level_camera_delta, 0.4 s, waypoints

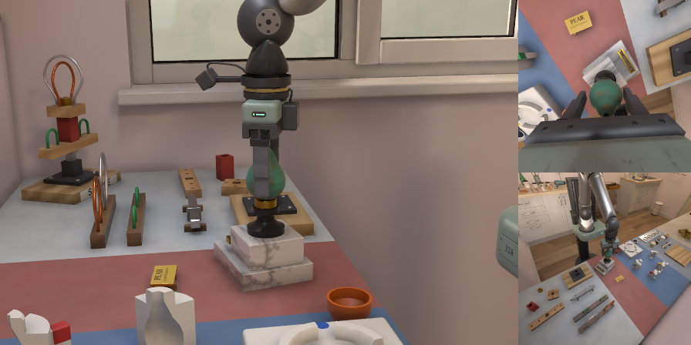R 8 242 837, 0 100 0, 18 0 98, 69. Base. Camera 1170, 0 27 96, 100 1 0

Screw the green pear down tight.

R500500500500501500461 B500500500
